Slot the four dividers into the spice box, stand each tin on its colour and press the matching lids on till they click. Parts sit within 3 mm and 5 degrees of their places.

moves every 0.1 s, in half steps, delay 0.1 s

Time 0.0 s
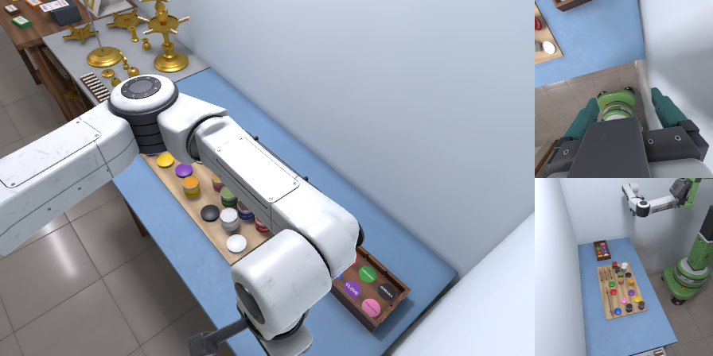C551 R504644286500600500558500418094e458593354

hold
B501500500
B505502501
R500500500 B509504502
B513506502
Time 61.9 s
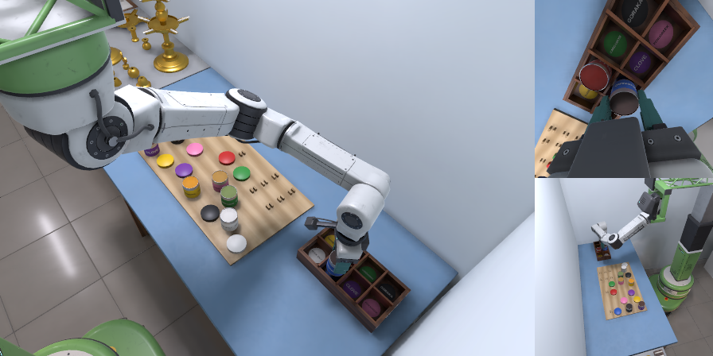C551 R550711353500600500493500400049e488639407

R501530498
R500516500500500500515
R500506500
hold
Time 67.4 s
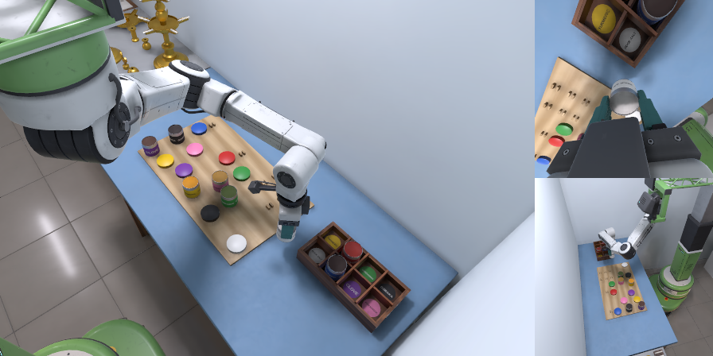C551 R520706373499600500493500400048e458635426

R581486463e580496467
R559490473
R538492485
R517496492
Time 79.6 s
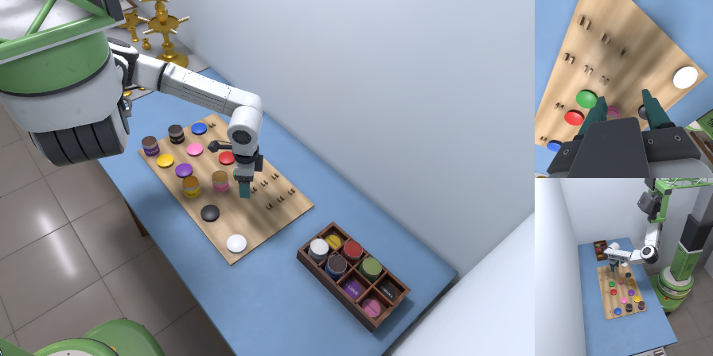C551 R488712413500600500493500400064e412623431

R422508558e431472483
R440508543e451480486
R463504527e471488491
R483502512e486494496
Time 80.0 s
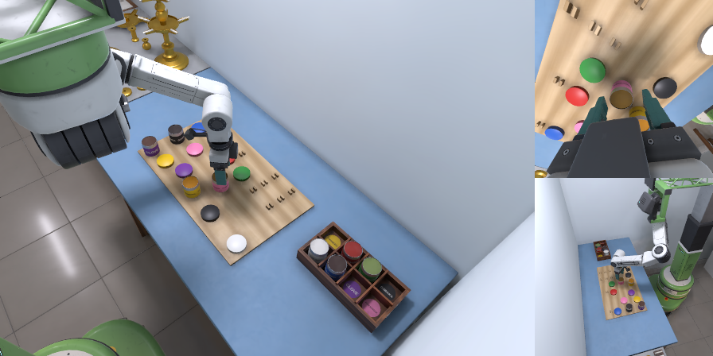C551 R471714425500600500493500400064e397618427

Re497494501
R500498500
hold
hold
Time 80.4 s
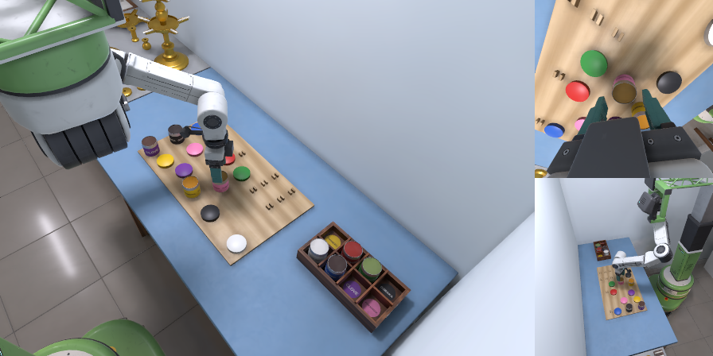C551 R469714427500600500493500400064e396617427

hold
R500516500
R501530498
R501538498
R498538499500500500477
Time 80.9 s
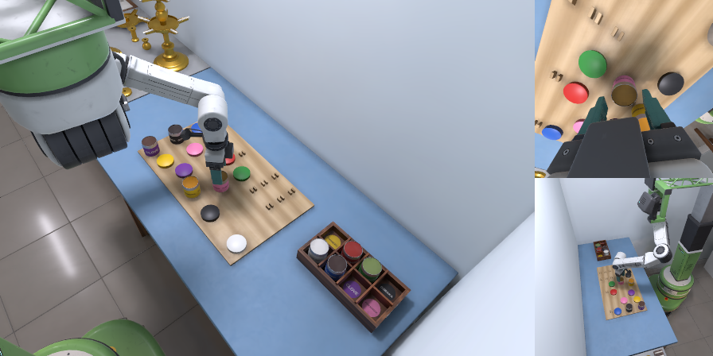C551 R469717426500600500493500400064e396619427

R498526499
R500512500
hold
hold
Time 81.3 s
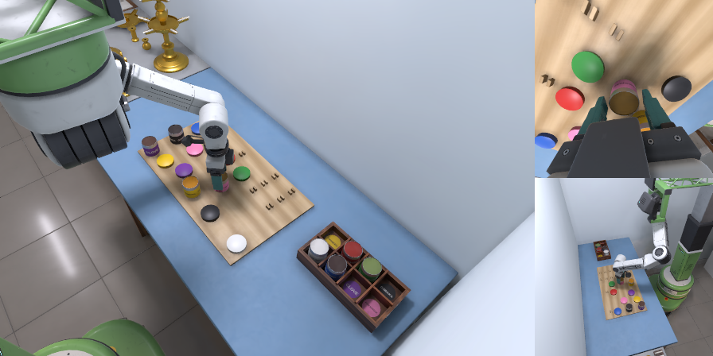C551 R469723426500600500493500400064e397622426

R500500500
hold
hold
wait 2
R504486497
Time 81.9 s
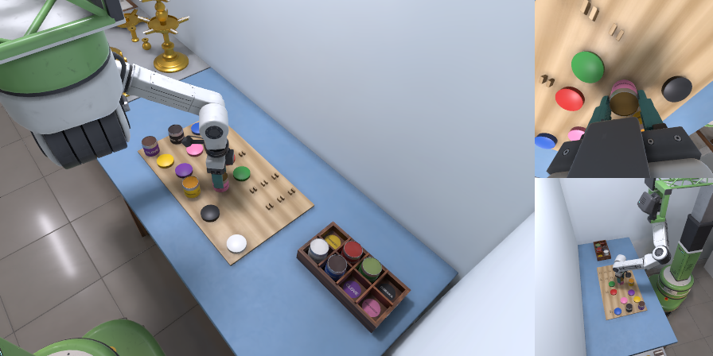C551 R469723426500600500493500400049e397622426

R509472491
R528458473
R549452452
R566456436
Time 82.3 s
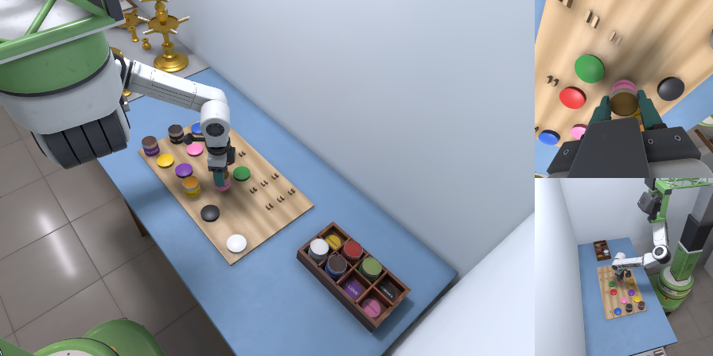C551 R472718424500600500493500400049e398621427

R574466427e569512522
R581476423e582522519
R581482423e591526514
R581484423
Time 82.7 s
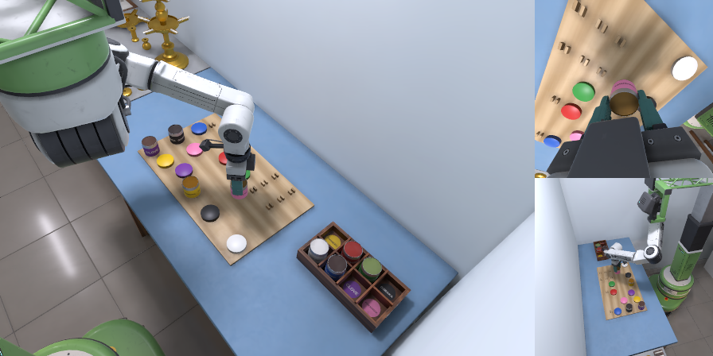C551 R487710409500600500493500400049e412623431

R581484423
R581484421
R581484421
R581484421e608524482
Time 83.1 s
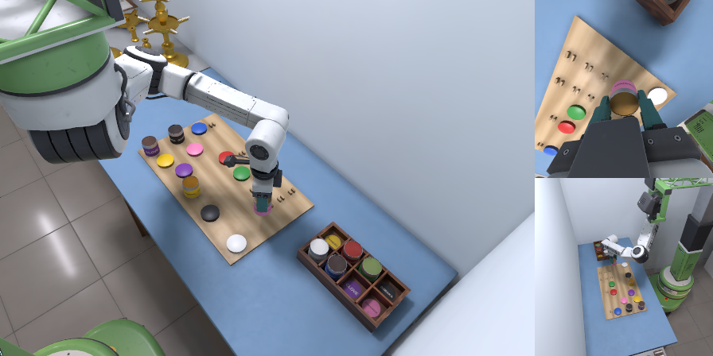C551 R504707393500600500493500400049e433630431

R581484423e609518476
R581484423e607516471
R581486421e606514464
R581486421e605510456
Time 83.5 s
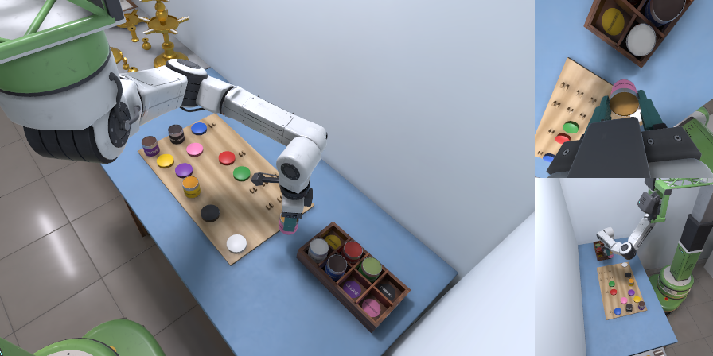C551 R522704376500600500493500400049e457634426

R581484421e600504452
R581484423e598500447
R581484423e593496442
R581484423e590494436
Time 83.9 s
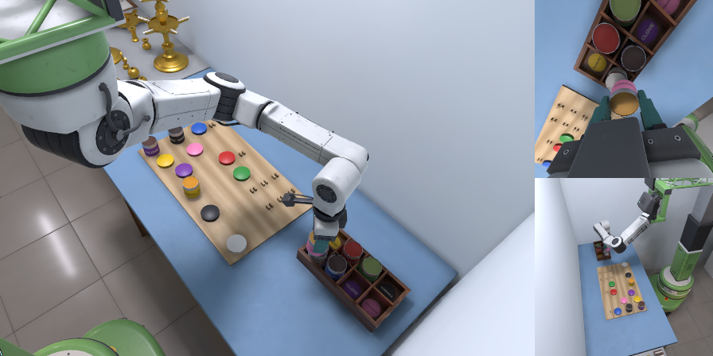C551 R539701360499600500493500400049e479635416

R581484423e585490432
R582488424e582486428
R582494424e576486423
R576506428e567488419
